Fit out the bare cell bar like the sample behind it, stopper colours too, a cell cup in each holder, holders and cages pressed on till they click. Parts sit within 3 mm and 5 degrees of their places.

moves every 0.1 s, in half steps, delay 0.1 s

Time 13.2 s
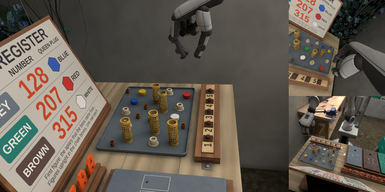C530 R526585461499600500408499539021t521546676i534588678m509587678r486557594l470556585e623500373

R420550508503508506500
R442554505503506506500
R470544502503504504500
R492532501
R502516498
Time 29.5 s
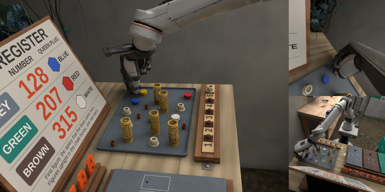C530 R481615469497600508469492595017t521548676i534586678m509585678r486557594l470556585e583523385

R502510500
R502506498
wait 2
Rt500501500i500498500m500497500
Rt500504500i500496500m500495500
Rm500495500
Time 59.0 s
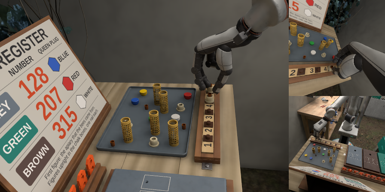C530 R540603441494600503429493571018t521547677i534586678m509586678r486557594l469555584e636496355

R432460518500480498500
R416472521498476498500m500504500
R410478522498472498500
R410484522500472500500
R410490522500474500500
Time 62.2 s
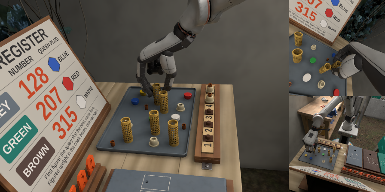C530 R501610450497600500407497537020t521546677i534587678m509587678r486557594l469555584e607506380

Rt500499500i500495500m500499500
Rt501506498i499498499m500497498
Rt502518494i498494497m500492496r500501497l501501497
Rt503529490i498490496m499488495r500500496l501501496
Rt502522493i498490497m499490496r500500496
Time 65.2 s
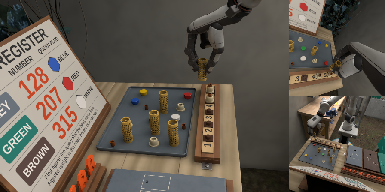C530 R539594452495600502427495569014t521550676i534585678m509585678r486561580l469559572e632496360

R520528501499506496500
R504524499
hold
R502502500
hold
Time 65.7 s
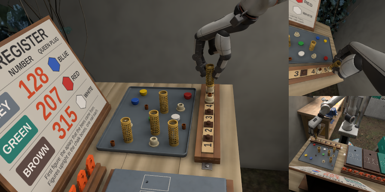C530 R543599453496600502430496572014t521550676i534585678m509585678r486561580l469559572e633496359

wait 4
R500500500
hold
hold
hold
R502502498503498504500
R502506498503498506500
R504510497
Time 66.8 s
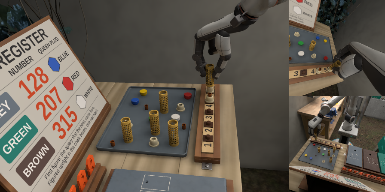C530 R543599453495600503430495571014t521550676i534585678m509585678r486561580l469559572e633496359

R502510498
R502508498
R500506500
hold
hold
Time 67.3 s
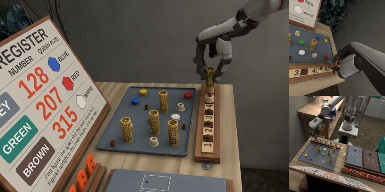C530 R543602453494600503430494571014t521550676i534585678m509585678r486561580l469559572e633496359

hold
R502502500
R502506500
R500510498
R500510498
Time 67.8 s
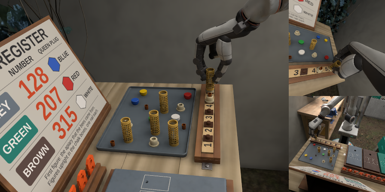C530 R543603453494600503430494571014t521550676i534585678m509585678r486561580l469559572e633496360

R500510500i497485494
R502512500
R502516498
R500520498
R500524498
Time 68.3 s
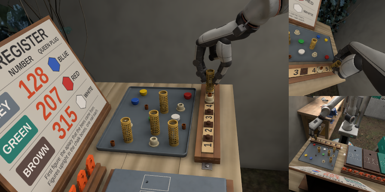C530 R543604453494600504430493571014t521549676i534585677m509585677r486561580l469559572e632496360

R502526498t503529489i497487496
R502526498
hold
R502518498
R502512498
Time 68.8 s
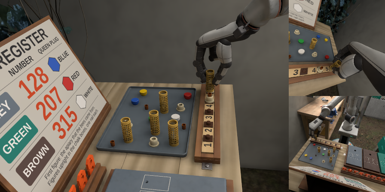C530 R543605453493600504430492571014t521549676i533585677m509584677r486561580l469559572e632496361

R500504498
R500498498
R500494498
R502490498
hold
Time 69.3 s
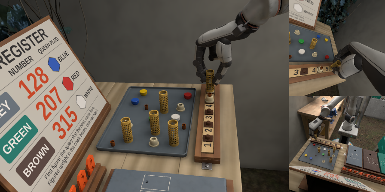C530 R543604453494600503430494571014t521549676i533585678m509585677r486561580l469559572e632496360

hold
R500498500
hold
hold
R502500500
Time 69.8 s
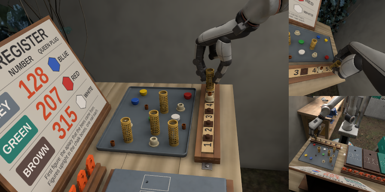C530 R543603453494600503430494571014t521549676i533585678m509585677r486561580l469559572e633496360

R502502500
R500504498
R500504498t503522492i498489496m499489495
Rt501508498i499496499m500496499
Rt500499500i500501500m500501500
Rt500499500
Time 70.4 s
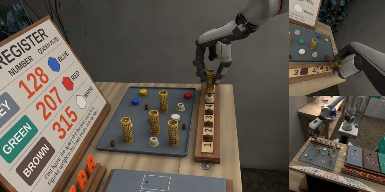C530 R543604453494600503430494571016t521548676i533586678m508585678r486561580l469559572e632496360

Rt500499500i500502500m500502500
Rt500498500i500502500m500502500
Rt500496500i500504500m500504500
hold
Ri500501500r500499501l500499501
Rr500499502l500498505
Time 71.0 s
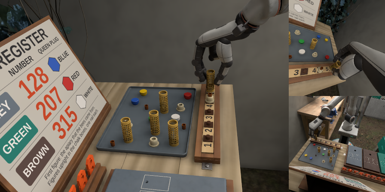C530 R543604453494600503430494571026t520543676i534591678m509590678r486561580l469559572e632496360

Rt501499500i500501500r500497509l500498504
Ri500501500r500499507l501498508
Rr500499504l501500505
Rr500500503l501500504
Rr500500503l501500502
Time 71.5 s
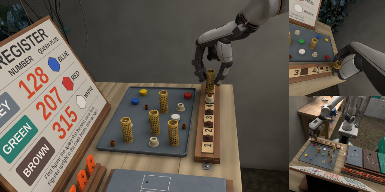C530 R543604453494600503430494571027t521542676i534591678m509591678r486558588l469556581e632496360

R502496500r500500503l500500502
R502484500r500500503l500500502
R500468500l500499502
R495448497500502500500r500499502l501499501
R484436490500504500500t500502500i500497500m500498500
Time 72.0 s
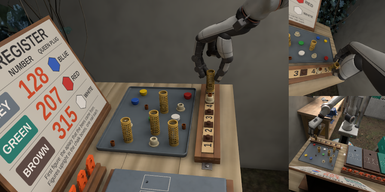C530 R543599453494600503430493571027t521542676i534591678m509591678r486558593l469556584e633496359

R460450476500508498500t500503500i500498500
R436476463500514498500t500500501i500499500m501500500
R423500457499516496500t500503499i500498499m500498499
R418512454499516496500t501514496i499492498m500493498r500501497l500501497
R425522457498516498500t500501500i500501500m500501500r499500500l500500501
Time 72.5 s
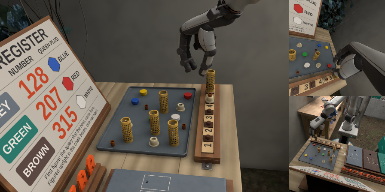C530 R529592444497600503438495579021t521546676i534588677m509588677r486557593l470555584e632496358

R442530466500512500500t500506499i500499500m500499500r500500499l500500499
R466532479500506500500t499493502i501503501m500502501r500500502l500500502
R489528492m500500501
R500518498
R504506499
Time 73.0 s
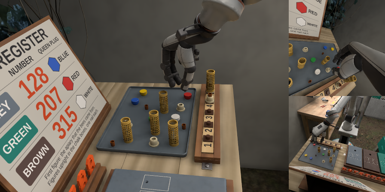C530 R518599438499600503445497583020t521546676i534587678m509587678r486557594l469556585e623497362

hold
hold
hold
R502512500500502502500
R502528500
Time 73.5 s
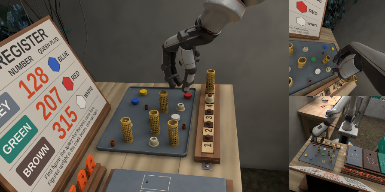C530 R518600438498600503445496583021t521545677i534587678m509588678r486557594l469556585e623497362

R502546500
R502556500
R502554500
R502542500
R502530500
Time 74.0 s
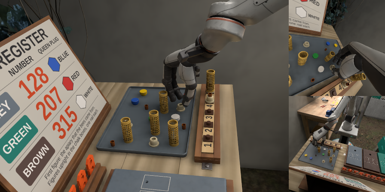C530 R518613438498600503445496584021t521545677i534587678m509588678r486557594l469556585e619499365

R502518500
R502508500
hold
hold
Rt500503500i500498500m500497500
Rt500505500i500496500m500495500
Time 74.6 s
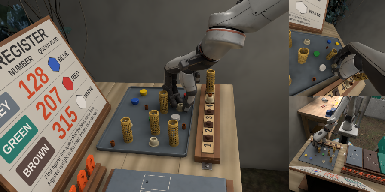C530 R518617439497600503445496584021t521545677i534587678m509587678r486557594l469556585e617499366

Rt500505500m500495500
Rt500505500i500496500m500495500
Rt500499500i500496500m500494500
Rt500501499i499500500m500499499
R502500498t501513496i498496498m500495497r500500498l501500498
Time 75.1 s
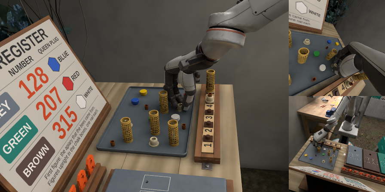C530 R518617439497600503445496584012t521548677i534582678m509580679r486557594l469556585e617499366

Rt503526492i498492497m499492495r500500496l501500496
Rt503531488i498486495m499487493r500500496
Rr500500496l501501496
Rt503527489i497484494m499486493r500500496l501501496
Rt502520493i497487496m500489496r500500496
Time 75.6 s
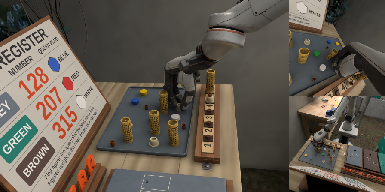C530 R518617438497600503445496584006t522554675i535583678m509580677r486557588l470557580e617499366

Rt501518494i497488496m500491496r500501496l500501497
R502498500r500501496l500501497
R502486500t501520493m499490496r499501496l500501497
R504470497t501519493m499491496r499501496l500501497
R516450487500496500500t501521493
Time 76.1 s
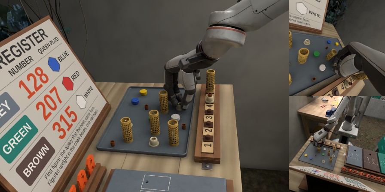C530 R518615438497600503445496584007t522553676i534583678m508580677r486558582l470558575e617499366

R533442475500490500500t501519493r500502498l500501498
R556454457500484500500t501520493
R571472445498480500500t502523491i497486495m500489495r500502499
R569490447498482498500t502526489i497485494m500488494
R558500455498484498500t502528489i497484494
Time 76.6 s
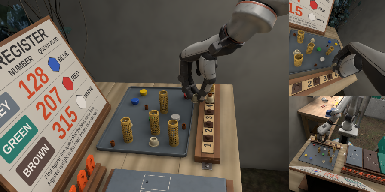C530 R531604428496600504435495576007t521553676i534583678m508580677r486560579l469560572e634496356

R536514472498490498500m499487494
R515520490
R502518498498498498500
Rt501521493i497488496m500491496r499501499
Rt501518494i497489496m500492497
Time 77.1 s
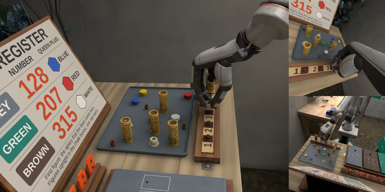C530 R537608423497600503430496572006t521554676i534582678m508579677r486561579l469560572e641496351

R502498500
Rm500492496
hold
hold
R500504500500500498500
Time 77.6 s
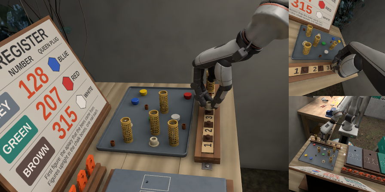C530 R537607423497600502430496572007t521553676i534583678m508580678r485561579l469560572e641496351

R500508502501502496500
R500512500
R502510500
R502508500
R502506500
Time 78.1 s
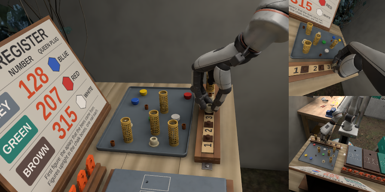C530 R538610424499600503431497572007t521553676i534583678m508580678r485561579l469560572e639496352

hold
R500500500
hold
hold
R502504500
R502508500
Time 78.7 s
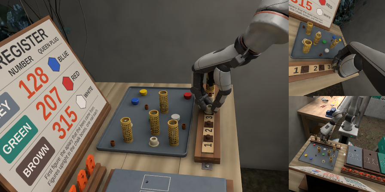C530 R538611424499600503431497572007t521553676i534583678m508580678r485561579l469560572e639496352

R502510500t501521492i498488495
R502514500t501524491i497487495m500490496
R502518500t502527490i497486495m500489495
R502522500t502528489i497485495
R502524500
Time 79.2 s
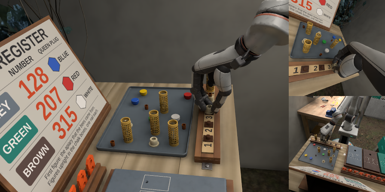C530 R538611424498600504431496572007t520553676i534582677m509579677r485561579l469560572e639495353

R502526500t504529488i497487495m499487494
R502526500
hold
R502520500498500498500
R502512500
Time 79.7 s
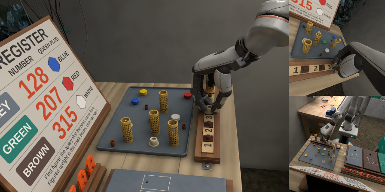C530 R537612424498600504431496572006t520552676i534581677m508578676r485561579l469560572e638496353

R502506500
R502500500
R502496500
R502492500
hold
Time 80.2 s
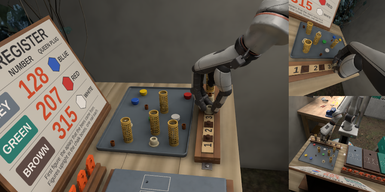C530 R538611424498600503431497572006t520553675i534582677m508579677r485561579l469560572e639496352

R500494500
hold
Rt503521493i498489497m500489495
Rt502519494i498490497m500491495
Rm500490495
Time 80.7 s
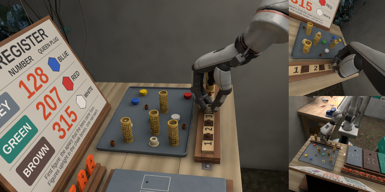C530 R538610424498600503431497572006t521553675i534582678m508579677r485561579l469560572e639496352

hold
hold
R502502500
R502504500t502521493i497489496
R500504500m500489495
R500504500t501516494i498491497m500492496
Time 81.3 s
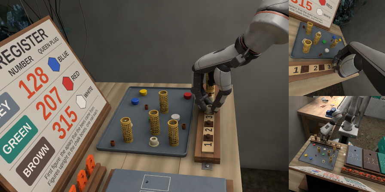C530 R538611424498600503431497572007t521553676i534583678m509580677r485561579l469560572e639496352

Rt501506498i500497499m500497499
Rt500499500i500501500m500501500
Ri500502500m500501500
Rt500499500i500502500m500502500
Rt500498500i500502500m500503500
Rt500495500i500504500m500506500r500499502l500499502
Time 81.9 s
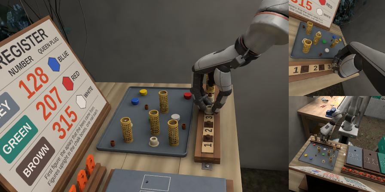C530 R538611424498600503431497572011t521550676i535585678m509581677r485561579l469560572e639496352

Rt500495500i499504500m500507500
Ri499502500r500497509l501497507
Rm500501500r500498506l502496506
Rt501500500i500499500r501496506l501498507
Rr500498505l501500505
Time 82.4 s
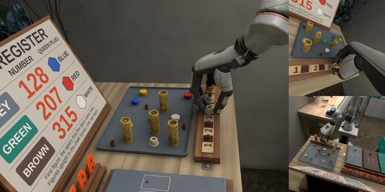C530 R538611424498600503431497572022t521545676i534589678m509589677r486558587l469556579e639496353

Rr500499504
Rl501500503
Rr500501502
R502496500r500501502
R500484500r500501502
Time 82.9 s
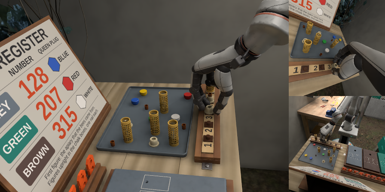C530 R538611424498600503431497572021t521545676i534588678m509588677r486556592l470556585e639496353

R494468503
R475454512500506500500
R455448521500512502500t500502500i500498500m500498500
R432456532502516502500t500503499m500499500l500500499
R417468539502520502500t501513497i499493498m500495498r500501497l500500497
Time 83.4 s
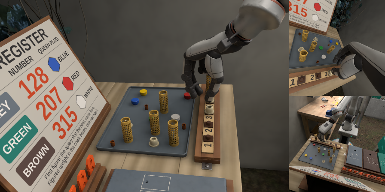C530 R530601427498600503435496576019t521546676i534587678m509587677r486557594l470556585e638496353

R409478542502520502500t500502500i500499500m500499500r499500500l500500499
R406482544502522502500t501508498i499496499m500496499r500500498l500500498
R407486542505522503500t499494502i501503501m500502502r500500502l500500502
R407490542505522503500
R419500538505518503500m500502501
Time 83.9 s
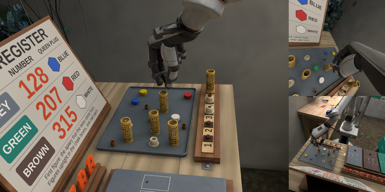C530 R505596438498600505452495588011t522552676i533584678m509585678r486557593l469555584e617499364

R436510530503514504500i500501500l501500500
R464518517503510504500
R489522506
R502514500
hold
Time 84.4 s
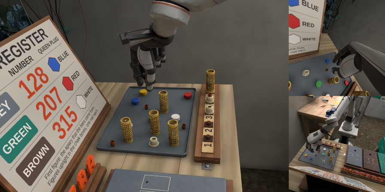C530 R493600444497600506461493592016t521548677i534586678m509586678r486557594l470556585e601506370

hold
hold
hold
R500512500
R500528500
R502546498
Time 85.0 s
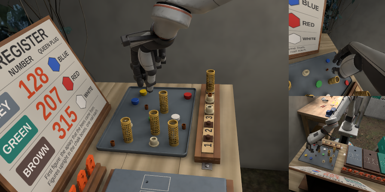C530 R493601444497600507461493592016t521548677i534586678m509586678r486557594l470556585e601506370

R504554497502498502500
R504554497
R502544500500500502500
R502530500
R502522500
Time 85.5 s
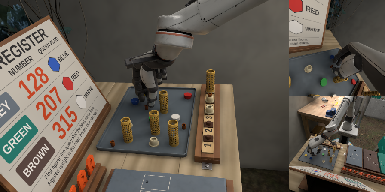C530 R493614444496600507460492591017t521548677i534586678m509586678r486557594l470556585e598508372

R502510500
hold
Rt501503500i500498500m500497500
Rt501505500i500496500m500495500
Ri500496500m500495500
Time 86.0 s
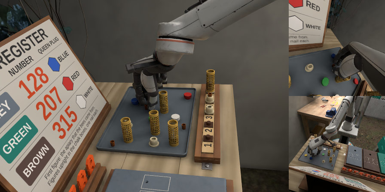C530 R493617444496600507460492591014t521549677i534585678m509584678r486557594l470556585e597509372

Rt500505500i500495500m500495500
Rt500505500i500495500m500495500
Rt500505500i500495500m500495500
Rt500501500i499499500m500499500
Rt501504498i499498499m500500499r500500498l500500498
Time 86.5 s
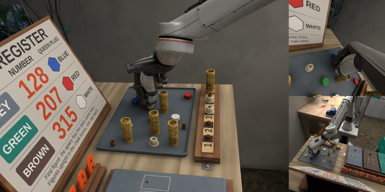C530 R493617444496600507460492591002t521554677i534579679m509576678r486557594l470556585e597509372

Rr500500496l500500497
Rt501506499i500496499m500498500r500500496l501500496
Ri499495499m500498500r500500496l501501497
hold
Rr500501497l500501498
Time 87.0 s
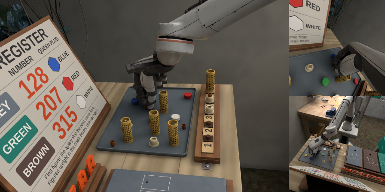C530 R493617444496600507460492591001t521555677i534580679m509575677r486557589l470556580e597509372

R504500499
R504486499
R504466499500500502500
R504436499
R512420496500498500500
R532422487500492498500
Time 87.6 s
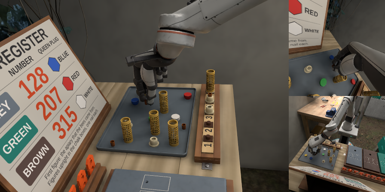C530 R494610444495600507460491591001t521555677i534580679m509574677r486558587l470557578e600507371

R555432478500486500500
R578456468500482500500
R591478462500480498500
R597498459498480498500
R599504459498478498500
